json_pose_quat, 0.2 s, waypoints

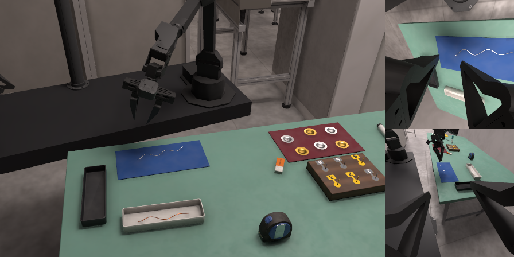R 214 -213 231, 43 82 -37, 88 -30 36, 66. L 326 128 118, 8 -36 -93, 46 84 -29, 36. Camera 1199 -75 717, -75 32 -58, 38 92 1
{"right": {"position": [0.214, -0.213, 0.231], "rotation": [0.190, -0.607, -0.561, -0.529], "gripper": 0.066}, "left": {"position": [0.326, 0.128, 0.118], "rotation": [0.083, 0.226, 0.956, -0.170], "gripper": 0.036}}

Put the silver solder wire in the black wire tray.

{"left": {"position": [0.336, 0.112, 0.097], "rotation": [0.091, 0.356, 0.922, -0.120]}}
